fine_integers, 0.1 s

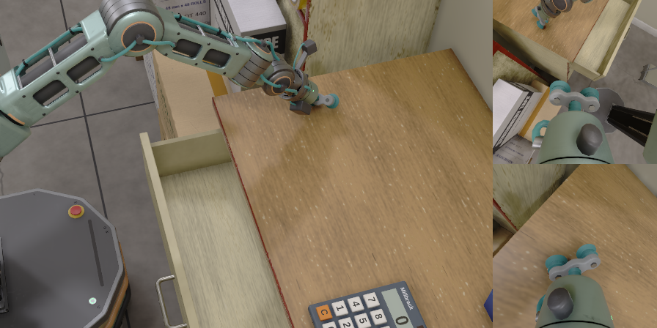R 776 -176 15, 67 8 -74, 60 -64 47, 40. L 493 48 217, 20 -55 -81, -96 -28 -4, 40. Camera 298 -1190 1254, 17 58 -80, 96 -28 1
77645,-17557,1541,24563,11903,9972,4000,49337,4751,21696,21542,-16389,7368,4000

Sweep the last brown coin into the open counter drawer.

73968,-18935,1225,24759,11860,9721,4000,49379,4702,21698,21547,-16394,7364,4000
